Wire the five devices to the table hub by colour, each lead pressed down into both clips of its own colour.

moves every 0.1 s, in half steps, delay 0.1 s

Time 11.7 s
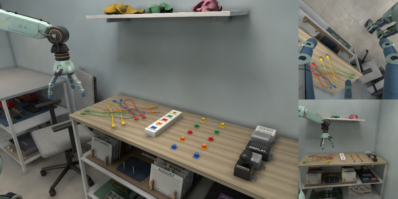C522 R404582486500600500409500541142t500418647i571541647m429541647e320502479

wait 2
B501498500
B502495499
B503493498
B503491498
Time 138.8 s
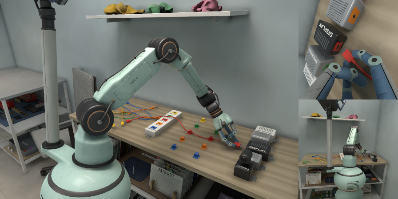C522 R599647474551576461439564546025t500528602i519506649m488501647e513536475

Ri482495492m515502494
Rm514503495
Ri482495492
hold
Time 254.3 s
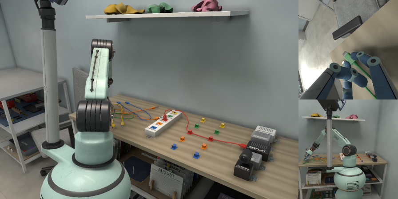C522 R389644591438576518573565479023t500528602i514506648m487505647e443541515

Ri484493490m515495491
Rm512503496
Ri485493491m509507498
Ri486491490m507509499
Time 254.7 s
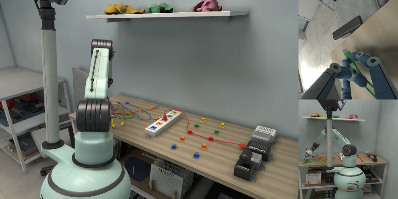C522 R389644591438576518573565479018t500528602i512506647m492496642e443541515

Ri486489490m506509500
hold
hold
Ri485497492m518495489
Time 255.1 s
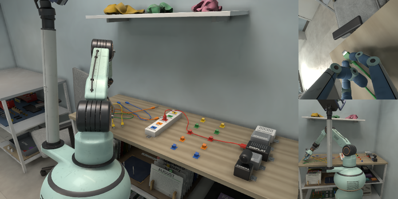C522 R389644591438576518573565479020t500528602i512501645m487502646e443541515

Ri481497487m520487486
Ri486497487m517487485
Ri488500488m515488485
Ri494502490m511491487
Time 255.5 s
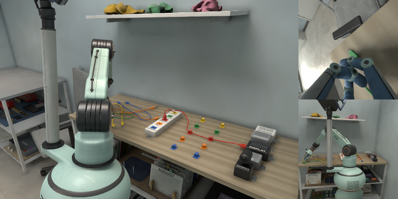C522 R389644591438576518573565479013t500528602i492490629m502501639e443541515

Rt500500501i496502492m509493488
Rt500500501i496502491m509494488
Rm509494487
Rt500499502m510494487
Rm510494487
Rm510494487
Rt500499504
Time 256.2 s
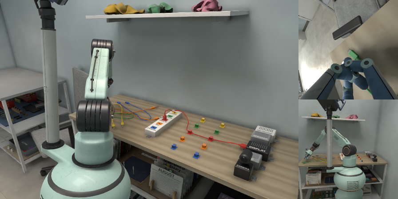C522 R389644591438576518573565479018t500530599i488490617m504497633e443541515

Ri502505510m496503507
Ri509509514m480512513
Ri515512517
Ri518512516m482510507
Ri520512514
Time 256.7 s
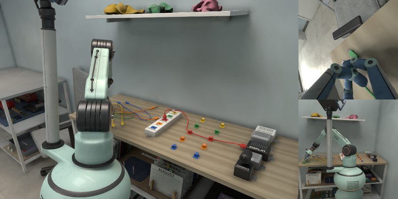C522 R389644591438576518573565479014t500529603i499499632m488507645e443541515

Rt500500499i517510511
Ri512507507
hold
Rt500500501
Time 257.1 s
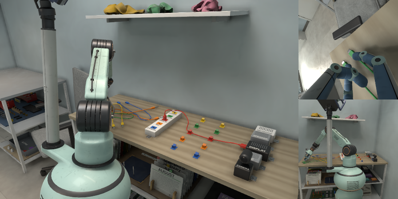C522 R389644591438576518573565479032t500529602i518510646m481511647e443541515

hold
hold
R508506499
R516512497
R518514496499498498500
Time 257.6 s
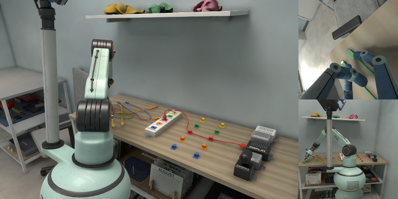C522 R390645591438576518573565479033t500529603i519511646m481511647e443541515

R516510497
R508504497
hold
hold
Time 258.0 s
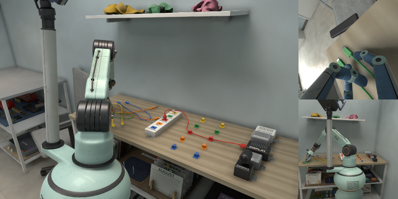C522 R393647590438577517574564479033t500529603i519511646m481511647e444542516

R491478503501500502500
R479460505
R471468508501500502500
R467488509
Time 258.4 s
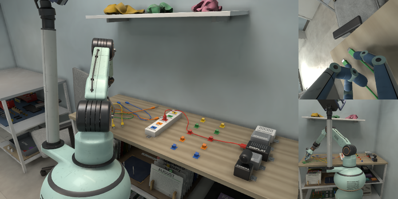C522 R390641591437576518573565480033t500529603i519511646m481511647e444540514

R479512507
R492528503
R500534500
R500534500
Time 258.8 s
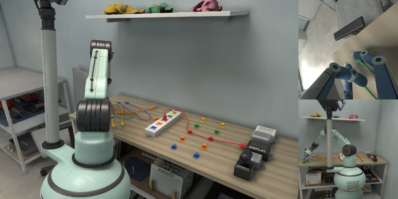C522 R386645592437576518573565479033t500529603i519511646m481511647e441542516

R500534500
R500530500
R500518500
hold
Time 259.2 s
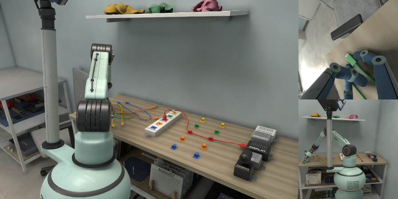C522 R386651592437576518573565479032t500529603i519510646m481510646e441546518

Ri501502501m499503501
Ri502503502m498504501
Ri492497502m508498501
Ri486493498m516493497
Ri484493497m515493496
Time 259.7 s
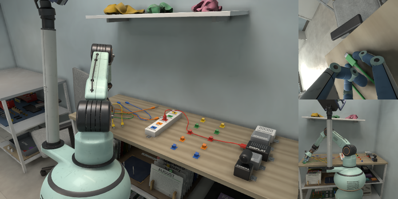C522 R386651592437576518573565479028t500529603i516509648m484509647e441547518

Ri481492492
Ri479494490
Ri481496491m512499496
Ri484498492m515500495
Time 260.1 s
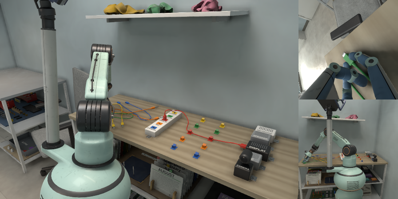C522 R386652592437576518573565479022t500529603i511503647m483505648e441547518

hold
hold
hold
R500486500
